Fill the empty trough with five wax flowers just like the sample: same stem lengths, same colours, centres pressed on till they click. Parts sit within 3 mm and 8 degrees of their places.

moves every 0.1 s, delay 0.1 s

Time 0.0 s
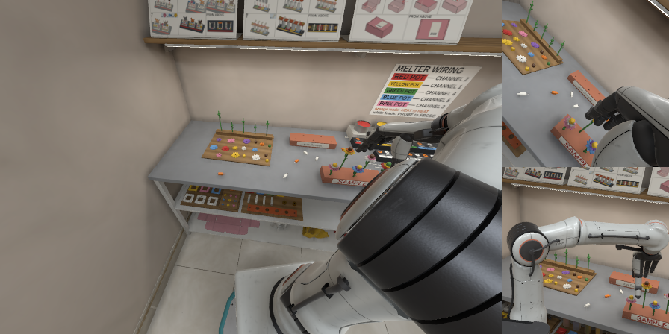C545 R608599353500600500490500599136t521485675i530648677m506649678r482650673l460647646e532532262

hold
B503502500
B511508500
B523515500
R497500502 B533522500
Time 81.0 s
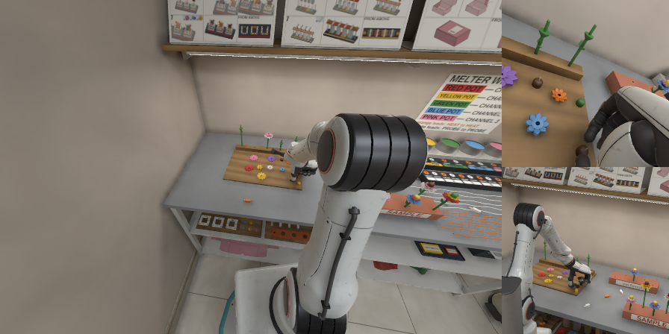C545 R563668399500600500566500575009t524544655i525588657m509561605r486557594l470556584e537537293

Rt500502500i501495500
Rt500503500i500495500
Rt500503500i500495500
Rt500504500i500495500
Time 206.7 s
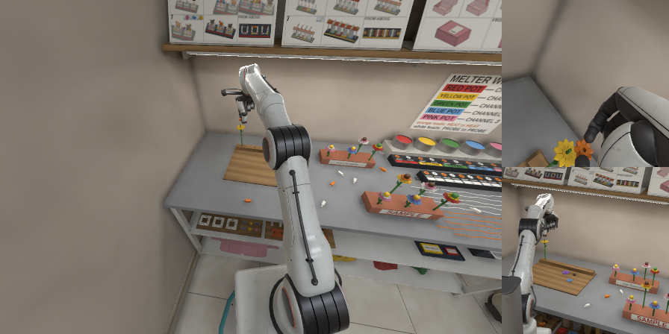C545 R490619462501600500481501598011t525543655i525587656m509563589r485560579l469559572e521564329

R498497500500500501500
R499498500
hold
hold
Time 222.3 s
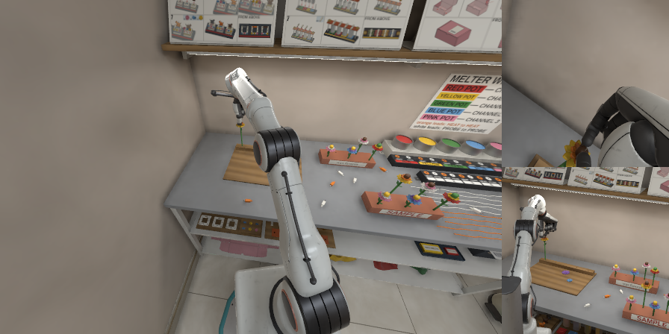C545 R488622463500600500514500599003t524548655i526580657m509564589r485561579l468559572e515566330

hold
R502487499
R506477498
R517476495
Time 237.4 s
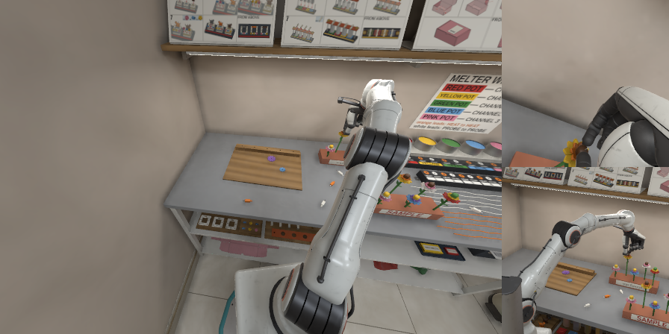C545 R628625440500600500542500591002t524548655i526581657m509562603r486557592l470556582e566560319

Rt501505498i501496498m500500495r500500496l501501496
Rt500503499i500497499m500500495r500500496
Rm500500496r500501496l500501497
Rm500501498
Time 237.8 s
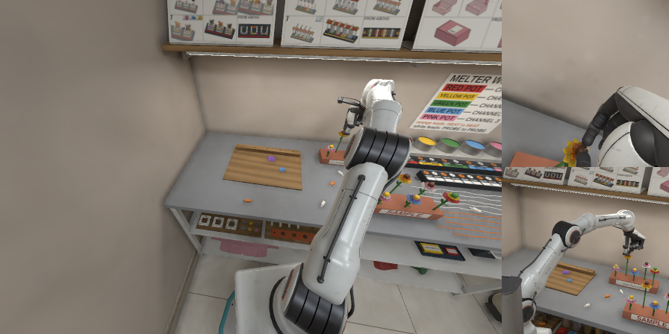C545 R628625440500600500542500591002t524548655i526581657m509561596r486557587l470557578e566560319

R501498498m500501500r499502499
R502498498501500502500
R502499498
Rm500500501l500500501
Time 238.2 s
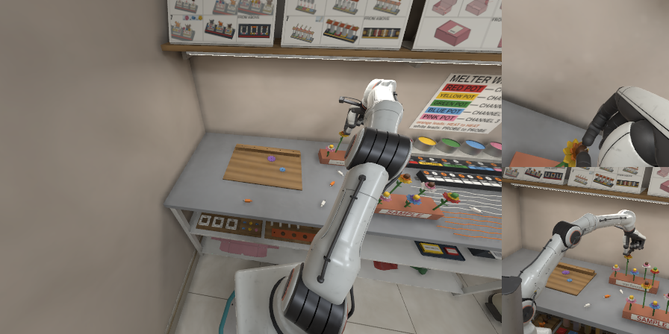C545 R629625440498600501542500591002t524548655i526581657m509562595r486558585l470558577e567560319

hold
R499499499
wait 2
Rt500502499i500499499
Rt500500501i500499500
Rt500499500i500501500
Rt500498500i500502500
Rt500497500i500503500
Rt500495500i499507500m500500502r500499502l500499502
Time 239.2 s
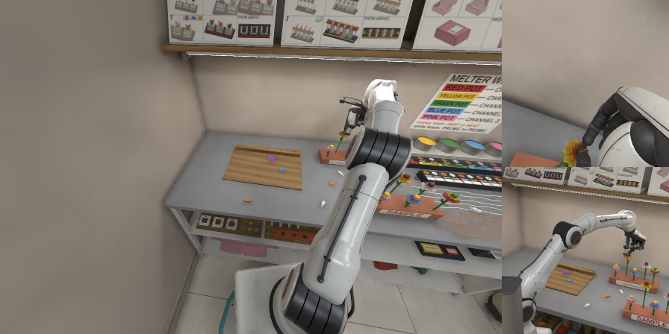C545 R629625440498600501542500591005t524546655i526583657m509562596r486559585l469558577e567560319

Rt500495500i499508500m500500503r500500503l501498504
Rt500498500r500500503l501498504
Rm499500507r500500503l501499504
Rr500500503
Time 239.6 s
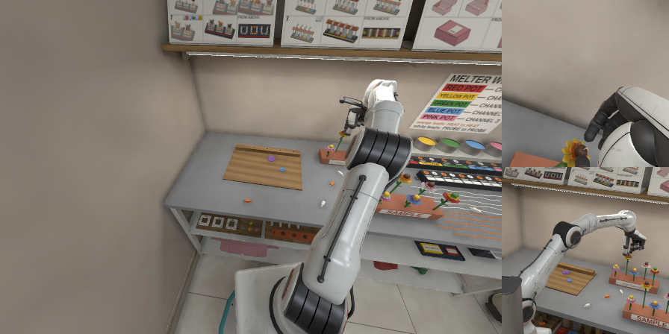C545 R629625440498600501542500591013t524542655i525590657m509562599r486558589l469556581e567560319

Rr500500503l501500503
Rm500500502r500500503
hold
Rr500499502
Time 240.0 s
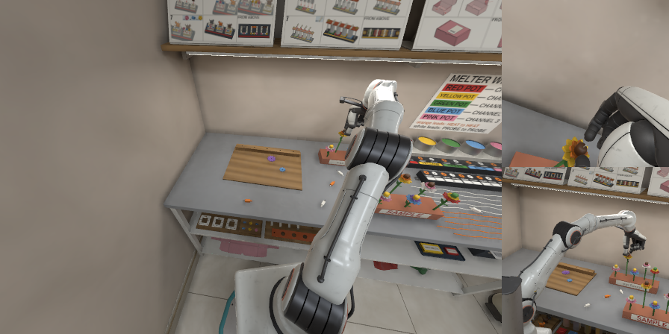C545 R629625440498600501542500591012t524543655i525591657m509562605r486558592l470555584e567560319

hold
hold
R499495499
R499487499
R499482499
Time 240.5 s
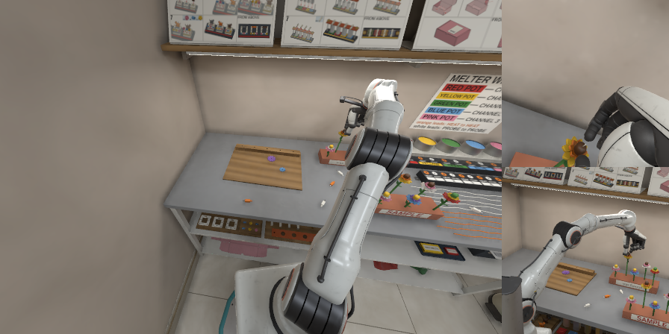C545 R629624440498600501542500591012t524543655i525591657m509562605r486557594l470555585e567560319

R500483499
R499489499
R499493499
R499496499
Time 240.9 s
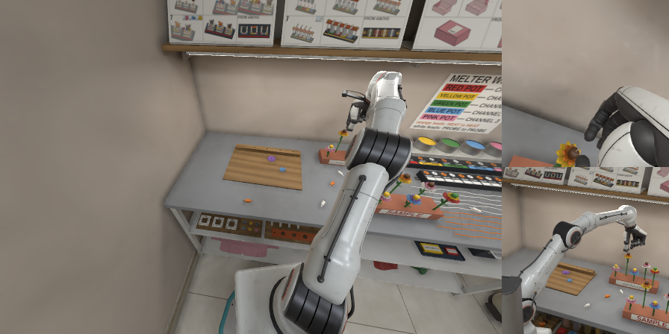C545 R629618440498600501542500591012t524543655i525591657m509562605r486557594l470555585e567560319

hold
hold
hold
R498507500499500499500t500498500i499502500
R497515502499500498500
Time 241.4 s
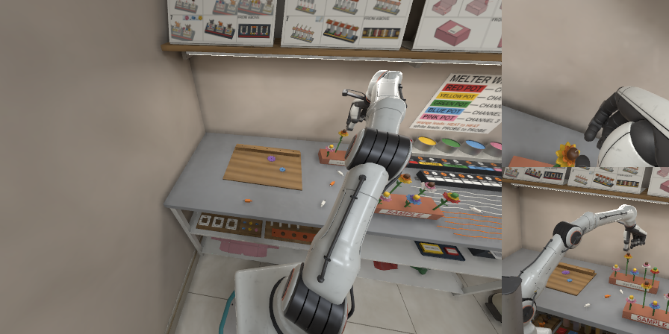C545 R629618440498600501542500591012t524543655i525591657m509562605r486557594l470555585e567560319

R497517502
R498512500500500499500
Ri500500499
R499500499
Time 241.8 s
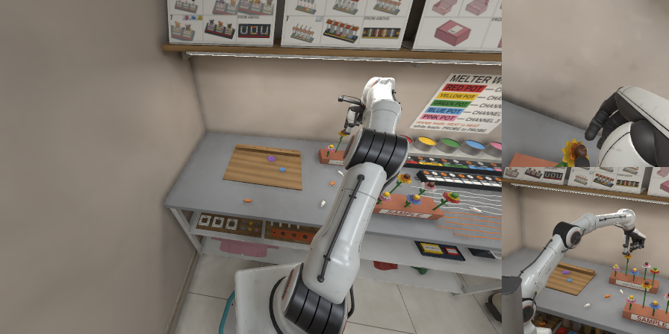C545 R628624441500600500542500591015t524541655i524593657m509562605r486557594l470555585e567561320

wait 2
Rt500503499i500498500
Rt500505499i500495500
hold
Rt500503500i500495500
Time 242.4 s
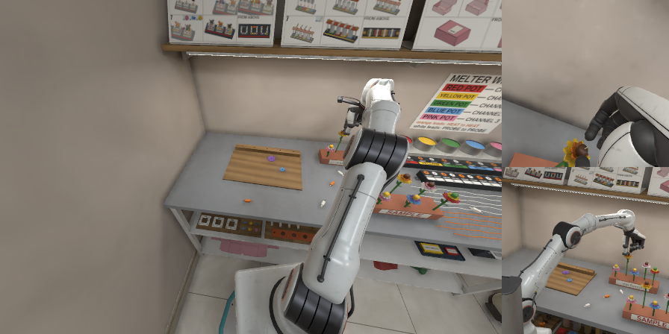C545 R628625441500600500542500591012t524543654i524591656m509562605r486557594l470555585e567561320

Ri500495500
Rt500501500i500495500
Rt500502500i500495500
Rt500503500i500495500
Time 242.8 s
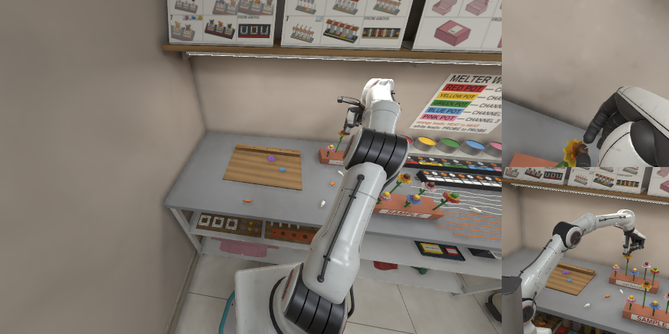C545 R628625441500600500542500591006t524546654i525586657m509562605r486557594l470555585e567561320

Rt500504500i500495500
Ri501495500
Rt500504500i501494500
Rt501501499i501497498r500500499
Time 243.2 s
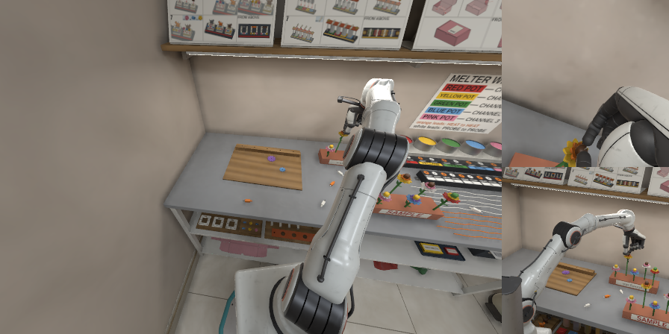C545 R628625441500600500542500591002t524549655i525581658m509562605r486557594l470555585e567561320

Rt501503498i501496497m500500496r500500496l500501497
Rt501504497i501496496l501500496
Rt501506498i501494497m500500495r500500496l501501496
R499499499t500506498m500500495r500500496l501501496
